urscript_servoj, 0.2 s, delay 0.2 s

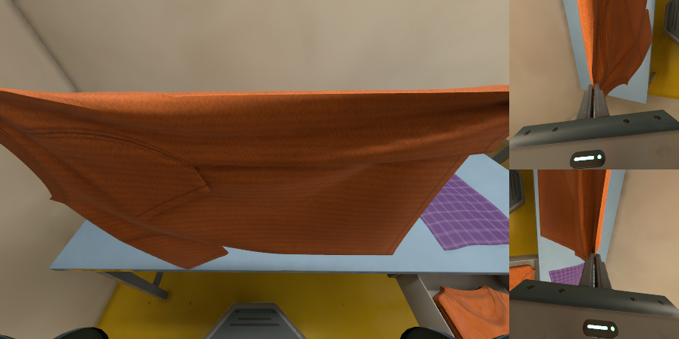R joints 148 64 -67 135 -55 110 -10, 319 -309 1348, 64 0 -77, 77 0 64, 4. L joints 148 64 -68 135 125 -110 -11, 321 314 1348, 64 0 -77, -77 -1 -64, 4. Torso joints 687. Base. Head 0 45. Camera 133 0 1415, 71 0 -71, 0 -100 0
servoj([2.5804, 1.1085, -1.1722, 2.3618, -0.9592, 1.9184, -0.1773]) # right
rq_move(248) # right
servoj([2.5869, 1.1201, -1.1870, 2.3559, 2.1775, -1.9210, -0.1896]) # left
rq_move(247) # left
set_torso([0.687])
set_base([0.000, 0.000, 0.0000])
set_head([-0.0008, 0.7840])

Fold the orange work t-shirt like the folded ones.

servoj([2.3719, 1.1365, -1.2618, 2.4009, -1.1071, 1.8363, -0.2268]) # right
rq_move(251) # right
servoj([2.3890, 1.1478, -1.2852, 2.3928, 2.0311, -1.8355, -0.2408]) # left
rq_move(255) # left
set_base([0.000, 0.000, 0.0001])
